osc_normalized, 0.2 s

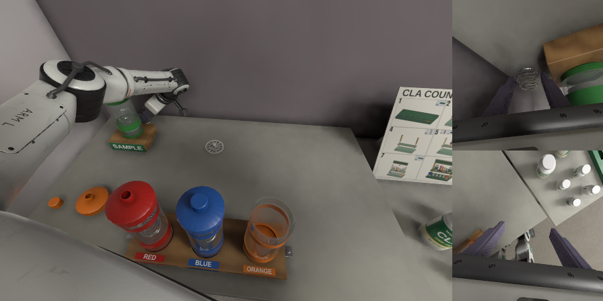R 368 -309 276, 1 0 -100, -50 -86 -1, 100. L 603 547 32, 0 71 -71, -100 0 0, 57. Base. Head 21 48. Camera 144 28 508, 63 24 -74, 36 -93 0

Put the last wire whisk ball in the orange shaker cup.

[0.000, 0.000, 0.000, 0.000, 0.000, 0.000, -0.56, 0.000, 0.000, 0.000, 0.000, 0.000, 0.000, 0.10, 0.000, 0.000, 0.000, 0.000, 0.000]
